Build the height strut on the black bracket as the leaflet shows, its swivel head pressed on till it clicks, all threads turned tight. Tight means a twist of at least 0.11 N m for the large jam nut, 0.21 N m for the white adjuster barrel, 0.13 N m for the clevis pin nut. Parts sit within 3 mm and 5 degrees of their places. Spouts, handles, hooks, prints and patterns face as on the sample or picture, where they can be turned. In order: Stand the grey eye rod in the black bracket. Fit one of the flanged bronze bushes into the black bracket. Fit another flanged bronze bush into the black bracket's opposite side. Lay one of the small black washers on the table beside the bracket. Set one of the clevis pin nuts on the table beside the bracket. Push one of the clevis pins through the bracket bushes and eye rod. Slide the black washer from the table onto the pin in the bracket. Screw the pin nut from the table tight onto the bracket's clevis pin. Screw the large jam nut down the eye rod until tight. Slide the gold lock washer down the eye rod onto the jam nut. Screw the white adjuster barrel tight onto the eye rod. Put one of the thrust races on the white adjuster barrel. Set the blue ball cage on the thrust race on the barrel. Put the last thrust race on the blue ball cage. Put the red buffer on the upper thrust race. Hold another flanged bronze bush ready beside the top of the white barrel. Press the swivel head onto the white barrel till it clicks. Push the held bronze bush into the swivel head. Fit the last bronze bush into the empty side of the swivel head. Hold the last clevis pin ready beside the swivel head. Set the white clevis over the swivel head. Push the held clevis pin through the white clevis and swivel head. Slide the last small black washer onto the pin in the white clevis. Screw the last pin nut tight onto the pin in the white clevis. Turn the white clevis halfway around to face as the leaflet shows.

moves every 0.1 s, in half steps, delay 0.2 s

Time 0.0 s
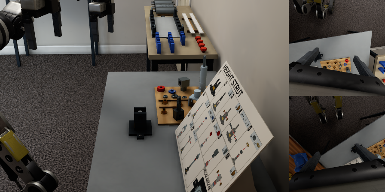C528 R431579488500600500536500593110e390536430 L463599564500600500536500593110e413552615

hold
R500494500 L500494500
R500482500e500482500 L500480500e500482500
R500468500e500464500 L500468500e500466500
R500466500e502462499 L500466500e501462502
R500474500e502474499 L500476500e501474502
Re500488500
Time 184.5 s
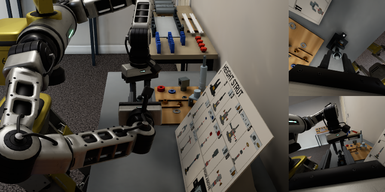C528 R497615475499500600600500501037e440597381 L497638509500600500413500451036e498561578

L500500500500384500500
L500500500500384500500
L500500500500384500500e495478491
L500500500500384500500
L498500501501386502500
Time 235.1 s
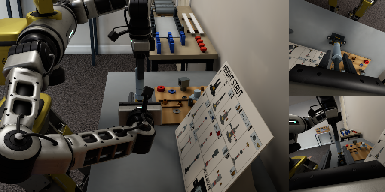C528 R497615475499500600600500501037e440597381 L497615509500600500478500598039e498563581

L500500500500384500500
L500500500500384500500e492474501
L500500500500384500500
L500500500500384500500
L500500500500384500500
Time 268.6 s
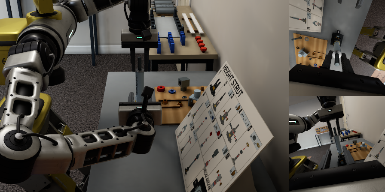C528 R497615475499500600600500501037e440597381 L497610509500600500400500499029e496555581

hold
hold
L500500500
hold
hold
hold
L500500500500500500510
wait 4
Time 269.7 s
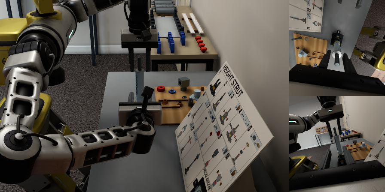C528 R497615475499500600600500501037e440597381 L497610509500600500400500499039e496555581

hold
L500490500
L500478500
L500456500
L501442502
L502452506500502500500
L507470512500506500500
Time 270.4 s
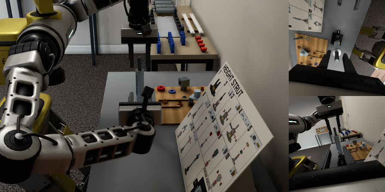C528 R497615475499500600600500501037e440597381 L497605509500600500400500499039e495553581

L517496532500514500500
L526522552500522500504
L534546571500530500500
L540560581502538499500
L545570588502540499500
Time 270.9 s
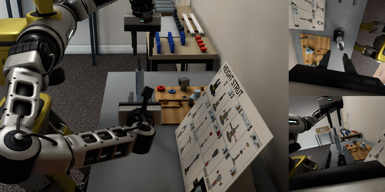C528 R497615475499500600600500501037e440597381 L500600516500600499400500509043e493553588

L545574590500540500500e472552573
L545574588500542500500e468544566
L542574587500542500500
L544576586500540500500
L545576588500540500500
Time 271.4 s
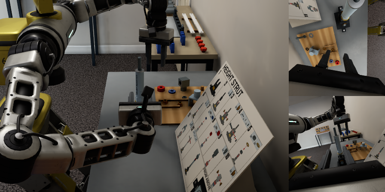C528 R497615475499500600600500501037e440597381 L512619540500600500411500545043e487568607

L545576588502540499500
L543576584501540497500
L538570576499536498500
L531558565500530500500
L524544546500522500500
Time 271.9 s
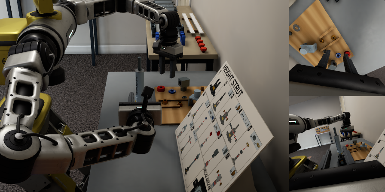C528 R497615475499500600600500501037e440597381 L524640564500600500434500575043e478579619

L515532528500514500500
L507524512
L501518504
L500512500
hold
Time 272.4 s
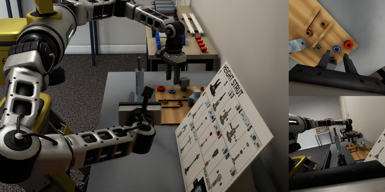C528 R497615475499500600600500501037e440597381 L530651575499600500448500586043e475584621

hold
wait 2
L499506498
L499514498
L500526500
L500534500
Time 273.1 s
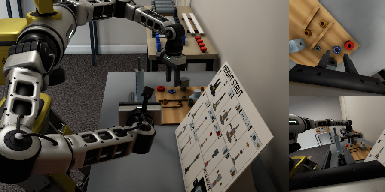C528 R497615475499500600600500501037e440597381 L530654575500600500448500586043e475585621

L499532498e503504497
L502526499
L502518499
L500512500
hold
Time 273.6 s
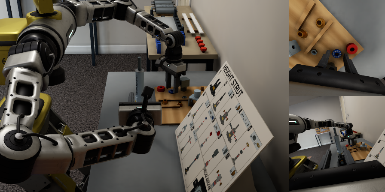C528 R497615475499500600600500501037e440597381 L530661575499600500448500586043e476587619

L500502500
L500502500502500499460
L500500500502500499460
L498498501500500500463
hold
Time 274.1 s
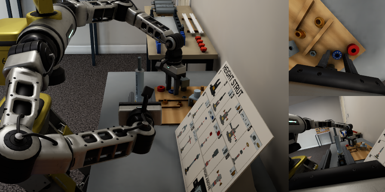C528 R497615475499500600600500501037e440597381 L530663575500600500448500586038e477587619

L500500500
hold
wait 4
L500488500
L500474500
L500454500
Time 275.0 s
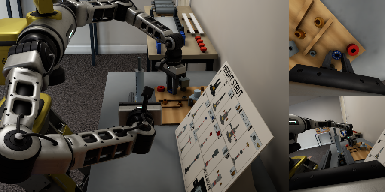C528 R497615475499500600600500501037e440597381 L530663575500600500448500586029e477587619

L499436496
L490428480
L483426462
L473422440
L465418426
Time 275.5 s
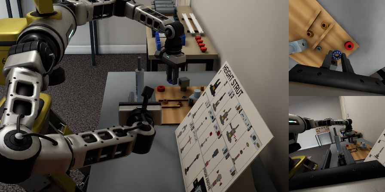C528 R497615475499500600600500501037e440597381 L529650573500600500448500586029e476582621

L461418416
L460420413e530460467
L457424411e535458457
L457426411e534456450
L459428411
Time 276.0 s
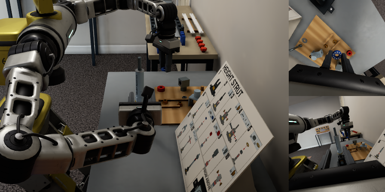C528 R497615475499500600600500501037e440597381 L519627553500600500448500586029e482573614

L459428411
L459428411
L457430411
L462436418
L467446431
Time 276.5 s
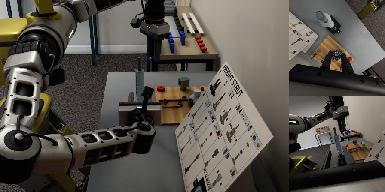C528 R497615475499500600600500501037e440597381 L508607528500600500448500586029e491561597

L476460449
L484476465
L494494483
L498508494
hold
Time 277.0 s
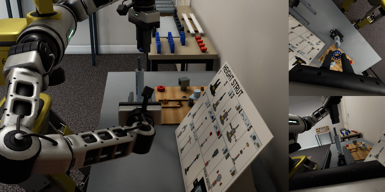C528 R497615475499500600600500501037e440597381 L500594512500600500448500586029e494552582

hold
hold
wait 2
L497502499
L493504498
L490506495
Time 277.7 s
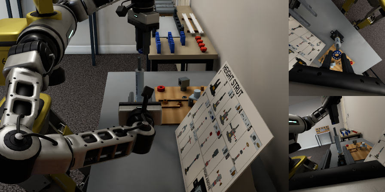C528 R497615475499500600600500501037e440597381 L500595510500600500448500586029e495552581

L488508492
L492512495
L497514499
L500512500
L500510500
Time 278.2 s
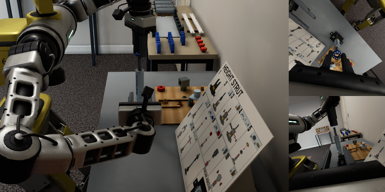C528 R497615475499500600600500501037e440597381 L497597509500600500448500586029e495553580

L500510500e499498503
L500508500
hold
hold
hold
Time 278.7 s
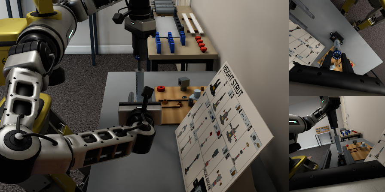C528 R497615475499500600600500501037e440597381 L497600509500600500448500586029e495553581

L500502500
L500506500
L500512500
L501516502
L501520502
L500524500
L500524500
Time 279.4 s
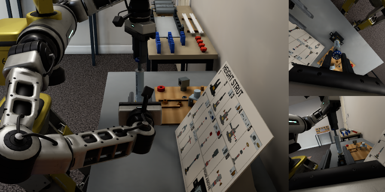C528 R497615475499500600600500501037e440597381 L497602509500600500448500586029e496555581

L500522500
L500518500
L500514500
L500510500
L500506500
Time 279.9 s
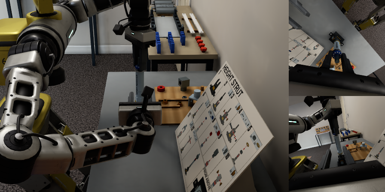C528 R497615475499500600600500501037e440597381 L497608509500600500448500586029e497558581

hold
hold
L500502500500502500510
hold
hold
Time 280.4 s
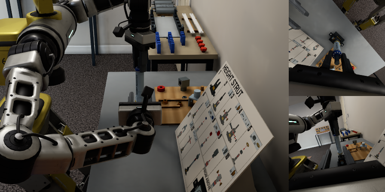C528 R497615475499500600600500501037e440597381 L497609509500600500448500586029e497558581

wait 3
L500488500
L500474500
L500456500
L503444501
L507452502
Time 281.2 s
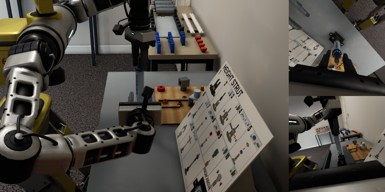C528 R497615475499500600600500501037e440597381 L497607509500600500449500586039e496557581

L519470504500504500500
L540494508500512500500
L561516513500518500503
L581538516500522500500e508528505
L595550519500526500500
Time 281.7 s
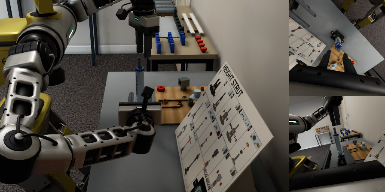C528 R497615475499500600600500501037e440597381 L500597510500600500451500587039e495554581

L600558521499528498500
L600564521499530498500
L598568520500528500500
L594574517499528498500
L587584516501526497500
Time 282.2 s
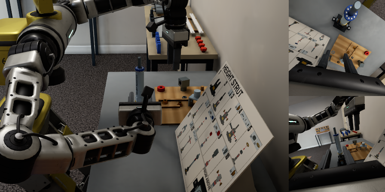C528 R497615475499500600600500501037e440597381 L527611516499600500476500597042e498564581

L576590514501522497500
L553598510499514498500
L530602506499508498500
L513596501
L504580499
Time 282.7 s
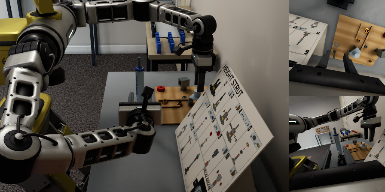C528 R497615475499500600600500501037e440597381 L548631520499600500496500600042e501577574

L499554498
L499532498
L500516500
hold
hold
